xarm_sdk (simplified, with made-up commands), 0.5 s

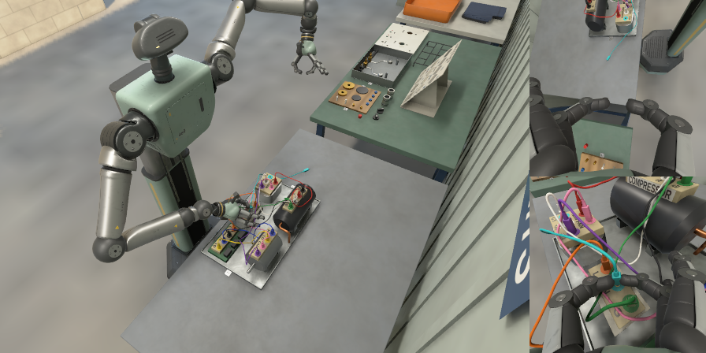R 350 25 59, 45 74 -50, 86 -50 3, 6, tips 0 -14 129, 23 78 145, 0 10 131, -23 77 145. L 262 617 365, 23 -52 -82, -97 -5 -23, 21, tips 0 20 129, 23 -103 129, 0 -18 131, -23 -103 129. Base. Camera 905 -640 1247, -38 54 -75, 84 55 -4
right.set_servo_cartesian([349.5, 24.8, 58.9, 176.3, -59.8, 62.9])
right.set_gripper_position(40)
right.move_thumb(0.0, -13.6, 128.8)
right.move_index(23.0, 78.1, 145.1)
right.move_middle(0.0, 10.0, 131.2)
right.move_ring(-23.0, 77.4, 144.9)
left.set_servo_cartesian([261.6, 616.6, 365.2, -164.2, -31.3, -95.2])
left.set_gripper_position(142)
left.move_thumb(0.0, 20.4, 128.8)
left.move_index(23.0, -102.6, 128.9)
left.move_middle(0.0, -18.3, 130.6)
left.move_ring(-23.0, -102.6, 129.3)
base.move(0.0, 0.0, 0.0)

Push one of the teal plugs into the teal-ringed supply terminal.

right.set_servo_cartesian([349.5, 24.2, 46.1, 176.5, -59.3, 62.8])
right.set_gripper_position(0)
right.move_thumb(0.0, 9.4, 111.7)
right.move_index(23.0, 77.1, 145.1)
right.move_middle(0.0, -23.9, 100.1)
right.move_ring(-23.0, 77.4, 144.8)
left.set_servo_cartesian([262.3, 616.7, 365.0, -164.3, -31.3, -95.2])
left.set_gripper_position(143)
left.move_thumb(0.0, 20.3, 128.8)
left.move_index(23.0, -102.4, 129.0)
left.move_middle(0.0, -18.9, 130.5)
left.move_ring(-23.0, -102.2, 129.6)
